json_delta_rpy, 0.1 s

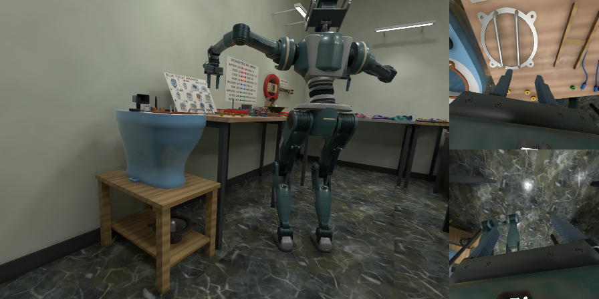R 347 -297 1023, -1 0 -100, 0 -100 0, 110. L 143 616 975, -1 0 -100, 50 -87 -1, 48. Base. Camera -1326 582 846, 98 -4 -18, -3 -100 5

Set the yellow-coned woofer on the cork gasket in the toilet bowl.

{"left": {"position": {"x": 22.0, "y": -10.1, "z": 0.0}, "rotation": {"roll": 0.0, "pitch": -0.4, "yaw": -1.4}}}
